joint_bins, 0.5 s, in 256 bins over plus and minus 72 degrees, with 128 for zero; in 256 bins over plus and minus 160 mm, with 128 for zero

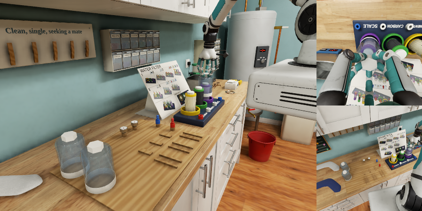R joints 35 47 78 0 49 -82, 604 -380 207, 8 -6 -100, 68 73 1, 34, tips 0 -23 145, 23 -7 146, 16 21 147, -15 21 146, -23 -7 146. Torso joints 889. Base. Camera 20 645 416, 66 -68 -33, -72 -69 -3

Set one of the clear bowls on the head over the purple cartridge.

128 131 129 128 124 128 31 128 128 128 128 128 128 128 128 128 128 128 128 128 128 128 128 128 128 128
